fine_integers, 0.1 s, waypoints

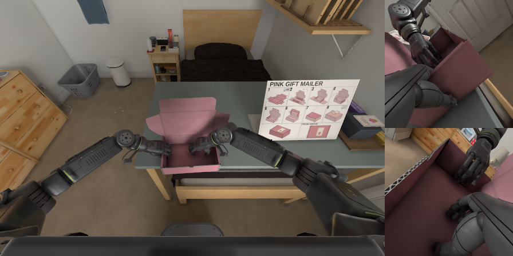R 452 -36 814, 1 1 -100, 10 100 1, 50, tips 13 11 103, 18 72 105, 3 75 105, -10 74 102, -23 75 92. L 433 141 820, 4 -17 -98, -8 98 -17, 17, tips 12 -40 105, 17 -68 105, 4 -70 105, -10 -67 102, -24 -91 83. Base. Head 0 52. Camera 122 0 1437, 62 0 -79, 0 -100 0
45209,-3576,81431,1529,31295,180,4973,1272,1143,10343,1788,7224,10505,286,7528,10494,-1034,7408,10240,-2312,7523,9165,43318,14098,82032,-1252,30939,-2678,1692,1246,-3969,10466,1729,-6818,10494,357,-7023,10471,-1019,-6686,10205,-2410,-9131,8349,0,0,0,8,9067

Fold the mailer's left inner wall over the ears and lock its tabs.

45180,-3838,80477,1491,31392,118,5205,1269,814,10469,1800,7131,10555,351,7289,10555,-1034,7390,10239,-2318,7604,9167,43107,14109,81284,-1400,31212,-2656,296,1295,-4296,10372,1727,-6812,10484,352,-7045,10474,-1020,-6795,10204,-2376,-9034,8397,20,56,1,33,9036
